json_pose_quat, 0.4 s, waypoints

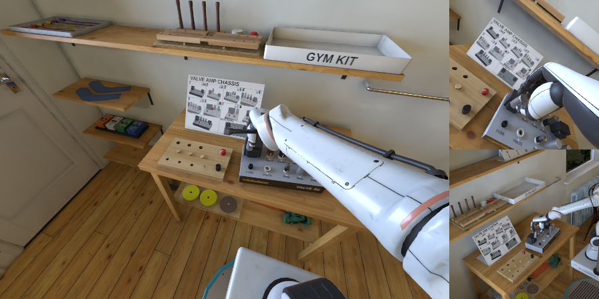R 510 238 211, 20 10 -97, 95 20 22, 18, tips 22 45 176, 34 85 178, 8 85 178, -15 60 80, -31 59 73. Base. Head 19 47. Camera 15 182 680, 64 22 -73, 32 -95 0
{"arm": {"position": [0.510, 0.238, 0.211], "rotation": [0.048, 0.623, 0.774, 0.105], "gripper": 0.018, "thumb": [0.022, 0.045, 0.176], "index": [0.034, 0.085, 0.178], "middle": [0.008, 0.085, 0.178], "ring": [-0.015, 0.060, 0.080], "little": [-0.031, 0.059, 0.073]}, "base": [0.000, 0.000, 0.000], "head": [0.329, 0.824]}

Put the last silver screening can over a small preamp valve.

{"arm": {"position": [0.517, 0.085, 0.222], "rotation": [0.019, 0.612, 0.791, 0.026], "gripper": 0.004, "thumb": [0.025, 0.078, 0.164], "index": [0.031, 0.068, 0.172], "middle": [0.008, 0.068, 0.170], "ring": [-0.014, 0.060, 0.080], "little": [-0.030, 0.059, 0.073]}, "head": [0.328, 0.824]}
